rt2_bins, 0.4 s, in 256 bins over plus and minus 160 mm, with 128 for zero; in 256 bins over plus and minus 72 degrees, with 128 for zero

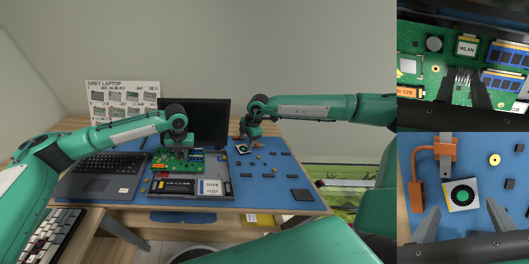R 529 -349 868, 0 1 -100, -100 0 0, 70. L 509 -32 876, -1 -1 -100, -25 -97 1, 23. Base. Camera 138 -21 1341, 73 -17 -66, -23 -97 0

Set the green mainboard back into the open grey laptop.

0 128 128 128 128 128 128 92 116 72 118 128 128 128 255 128 128 128
